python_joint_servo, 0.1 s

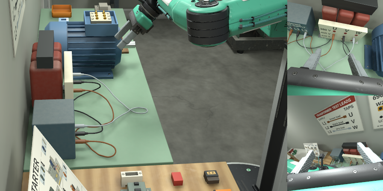R joints 47 38 -11 144 -129 84 49, 506 -177 545, 83 51 -22, 44 -85 -31, 110. L joints 85 22 -97 113 -139 84 92, 594 1 258, 65 -5 -76, -8 -100 0, 70. Torso joints 732. Camera 876 1427 871, -22 -84 -49, -97 22 5
right.servo_j([0.817, 0.659, -0.187, 2.508, -2.246, 1.469, 0.848])
right.gripper.move(0.110)
left.servo_j([1.487, 0.385, -1.685, 1.978, -2.423, 1.461, 1.601])
left.gripper.move(0.070)
torso.move(0.732)

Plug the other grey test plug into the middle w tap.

finish()
